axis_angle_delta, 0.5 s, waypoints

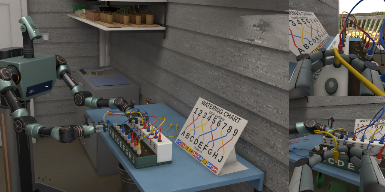R 696 -116 144, 39 92 0, 92 -39 10, 5, tips 0 -14 129, 12 7 130, -12 10 131. L 842 43 139, 88 -45 -18, -47 -88 -8, 6, tips 0 13 129, 12 -9 129, -12 -11 130. Base. Camera 1704 -1625 842, -44 85 -28, 89 46 2

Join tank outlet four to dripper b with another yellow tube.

right position: 0.2 0.0 -0.1; rotation: -0.08 0.99 0.10 0.1; gripper: 0.0; thumb: 0.0 1.3 -0.7; index: 0.0 -1.0 -0.6; middle: 0.0 -1.3 -0.7
left position: 0.0 0.0 -0.4; rotation: 0.55 0.84 -0.02 1.0; gripper: 0.0; thumb: 0.0 -1.3 -0.8; index: 0.0 1.0 -0.5; middle: 0.0 1.2 -0.6
base: 0.0 0.0 0.0
